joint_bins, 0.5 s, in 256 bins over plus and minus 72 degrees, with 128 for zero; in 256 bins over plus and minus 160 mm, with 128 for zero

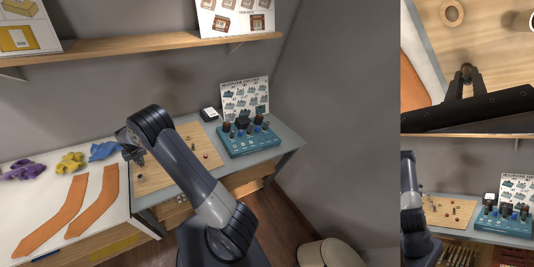R joints -30 56 66 0 58 26, 539 281 893, 0 0 -100, 7 -100 0, 19. Torso joints 540. Base. Camera 16 125 1567, 65 -26 -72, -37 -93 0

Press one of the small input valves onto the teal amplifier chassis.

134 113 143 128 128 123 21 128 128 128 128
